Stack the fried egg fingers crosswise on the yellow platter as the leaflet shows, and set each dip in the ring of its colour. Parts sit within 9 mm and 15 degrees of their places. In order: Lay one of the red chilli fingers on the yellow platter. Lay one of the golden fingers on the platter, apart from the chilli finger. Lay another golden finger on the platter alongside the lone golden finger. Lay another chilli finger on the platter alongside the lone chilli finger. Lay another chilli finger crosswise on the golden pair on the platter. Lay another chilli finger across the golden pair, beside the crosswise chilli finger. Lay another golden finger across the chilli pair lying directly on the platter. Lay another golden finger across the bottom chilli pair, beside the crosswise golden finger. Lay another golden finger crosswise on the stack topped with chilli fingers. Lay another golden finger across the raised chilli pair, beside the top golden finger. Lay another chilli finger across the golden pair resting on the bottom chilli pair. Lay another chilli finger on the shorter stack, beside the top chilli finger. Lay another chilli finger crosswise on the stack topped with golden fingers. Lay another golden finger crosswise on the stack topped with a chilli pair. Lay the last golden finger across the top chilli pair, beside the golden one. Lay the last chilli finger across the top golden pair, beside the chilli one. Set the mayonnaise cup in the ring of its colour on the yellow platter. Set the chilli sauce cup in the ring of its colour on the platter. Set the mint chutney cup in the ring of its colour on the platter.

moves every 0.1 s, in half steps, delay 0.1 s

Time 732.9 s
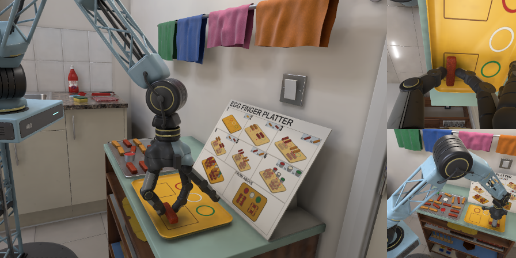C515 R492592400504600496590498544016t500478676i530620661m500518679r470620661e410440424

R500510500t500499500i500503497m500502499r500503497
Rt500497499i500504496m500505499r500504496
Rt500497499i500504497
hold
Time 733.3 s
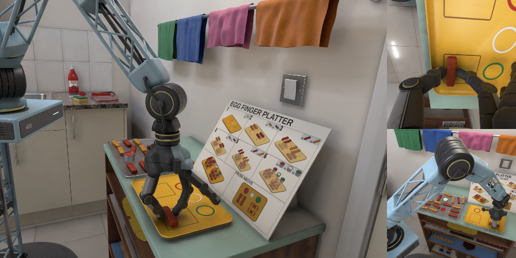C515 R492594400504600496590498544021t500477676i530623658m500520678r470623658e411441424

hold
R500488500
R499474503t500499500m500501500
R496456506
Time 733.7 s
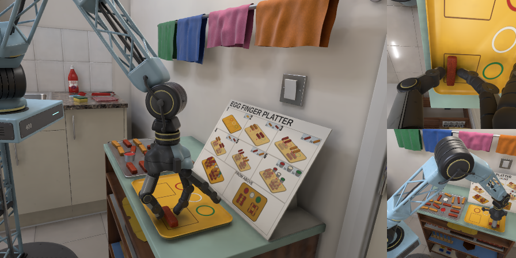C515 R492593400504600496590498544024t500475676i530625657m500523678r470624657e411441424

R491450516
R481460535500502500500
R471478558501504502500
R460492586501506502500
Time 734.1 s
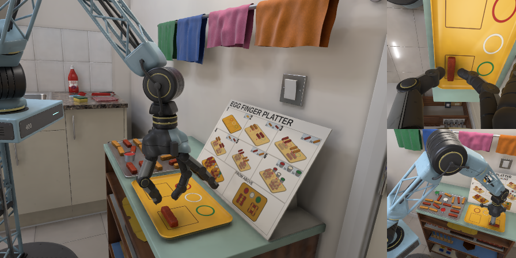C515 R490585403504600496590498544026t500474676i530625657m500523678r470624657e406435428

R455498605501508502500e482462552
R454500619503510501500
R457500622503510501500
R464500623503508501500
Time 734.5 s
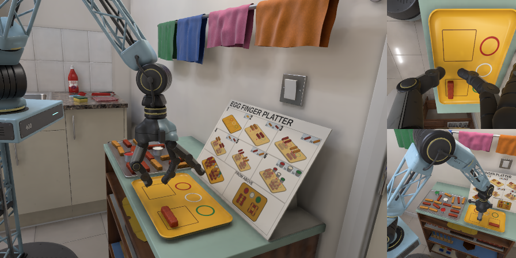C515 R480584426504600497593498538026t500474676i530625657m500523678r470624657e403428438

R469500626503508501500
R476500627503508501500
R483500627503508501500
R490498628503508501500
